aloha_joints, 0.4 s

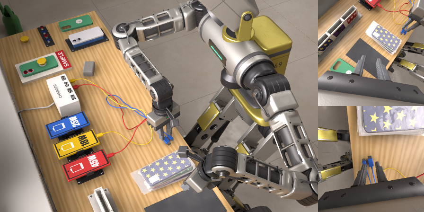R joints 82 11 -95 108 -98 83 -10, 317 40 791, -2 5 -100, 95 30 -1, 25. L joints 7 68 17 119 97 -98 150, 364 332 924, 23 -41 -88, -87 -50 0, 32. Torso joints 310. Base. Camera 676 941 1965, -24 -64 -73, -92 38 -3
[0.124, 1.185, 0.303, 2.071, 1.695, -1.711, 2.610, 0.29, 1.438, 0.187, -1.663, 1.887, -1.714, 1.446, -0.170, 0.23, 0.310, 0.000, 0.000, 0.000]

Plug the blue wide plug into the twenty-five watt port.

[0.124, 1.185, 0.303, 2.071, 1.695, -1.711, 2.610, 0.29, 1.407, 0.188, -1.698, 1.881, -1.767, 1.413, -0.167, 0.23, 0.310, 0.000, 0.000, 0.000]
